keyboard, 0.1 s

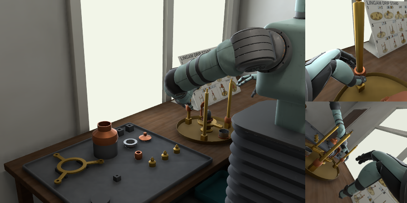R 448 546 1572, -62 78 -12, -76 -63 -15, 81, tips 13 -9 103, 20 89 104, 5 89 105. L 169 605 1505, 54 75 39, 58 0 -81, 25, tips 13 -19 104, 20 -55 106, 5 -56 105. Base. Camera 698, 0 36 93, 100 0 0

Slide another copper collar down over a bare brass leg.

L> f10 x15
